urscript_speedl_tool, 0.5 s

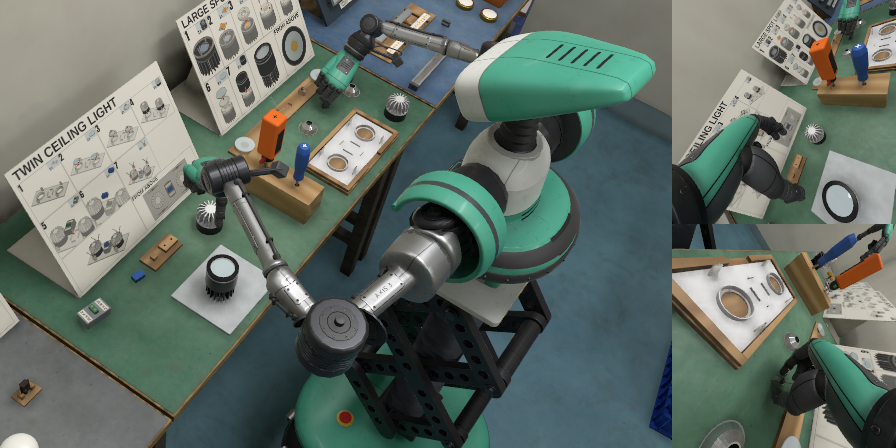R 231 1363 1526, -24 96 11, -41 0 -91, 12, tips 15 28 124, 15 66 125, 7 44 74, -10 40 66, -22 39 59. L -25 1162 974, -1 100 1, 33 1 -95, 83, tips 15 2 125, 24 -95 125, 7 -96 125, -10 -41 66, -21 -39 59. Base. Camera 1384, 14 77 63, 98 -18 0

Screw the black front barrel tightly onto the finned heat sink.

speedl(in_tool([0.001, 0.000, 0.004, 0.00, 0.00, 0.00]), a=5) # right
rq_move(222) # right
set_thumb([0.000, 0.000, 0.000]) # right
set_index([0.000, 0.000, 0.000]) # right
set_middle([0.000, 0.000, 0.000]) # right
set_ring([0.000, 0.000, 0.000]) # right
set_little([0.000, 0.000, 0.000]) # right
speedl(in_tool([0.000, 0.000, 0.000, 0.00, 0.00, 0.00]), a=5) # left
rq_move(35) # left
set_thumb([0.000, 0.000, 0.000]) # left
set_index([0.000, 0.000, 0.000]) # left
set_middle([0.000, 0.000, 0.000]) # left
set_ring([0.000, 0.000, 0.000]) # left
set_little([0.000, 0.000, 0.000]) # left
set_base([0.000, 0.000, 0.000])
